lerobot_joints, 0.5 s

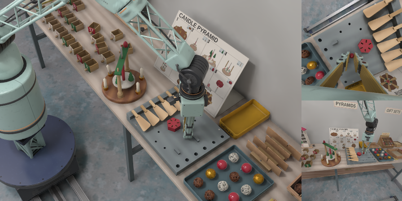R joints 79 47 85 0 48 -24, 200 -870 30, 0 0 -100, 82 57 0, 19. Torso joints 19. Base. Camera -647 -1267 1281, 54 37 -75, 56 -83 -1
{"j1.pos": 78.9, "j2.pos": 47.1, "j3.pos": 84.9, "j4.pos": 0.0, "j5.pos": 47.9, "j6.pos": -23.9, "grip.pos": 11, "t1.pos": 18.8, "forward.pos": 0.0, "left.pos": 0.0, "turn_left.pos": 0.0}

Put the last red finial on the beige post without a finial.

{"j1.pos": 78.5, "j2.pos": 41.7, "j3.pos": 86.2, "j4.pos": 0.0, "j5.pos": 52.1, "j6.pos": -23.5, "grip.pos": 0, "t1.pos": 18.9, "forward.pos": 0.1, "left.pos": 0.0, "turn_left.pos": 0.0}
